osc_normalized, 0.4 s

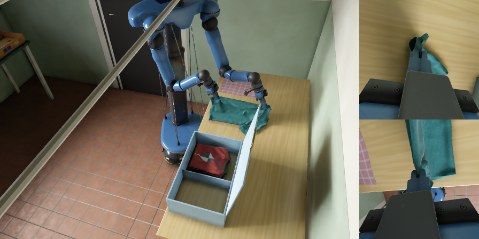R 425 57 161, 17 37 -91, 68 -72 -17, 4. L 675 280 161, 41 21 -89, 64 -76 12, 4. Base. Camera 1692 -834 1469, -65 30 -70, 47 88 -7

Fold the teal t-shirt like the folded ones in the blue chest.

[0.189, -0.211, -0.034, 0.068, 0.111, 0.029, 0.96, 0.168, -0.199, -0.050, 0.036, -0.080, 0.005, 0.96, 0.000, 0.000, 0.000]
